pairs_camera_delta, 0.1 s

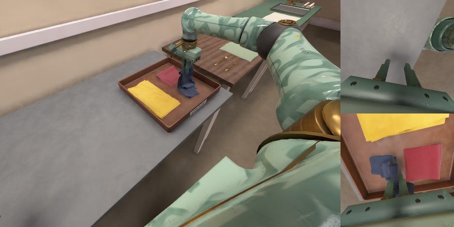R 76 -215 654, -2 60 80, -73 -56 40, 9. L -367 191 259, 0 62 79, 75 52 -41, 40. Base. Head -36 52. Camera 485, 0 -62 -79

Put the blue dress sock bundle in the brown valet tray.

R: position x=+14 y=+27 z=-7 rotation rx=+6.0 ry=-5.0 rz=+3.3 grip=-4 | L: position x=+1 y=+0 z=-1 rotation rx=-0.1 ry=-0.1 rz=+0.0 | base forward=+0 left=+0 turn_left=+0.0 | head pan=+0.1 tilt=+0.0
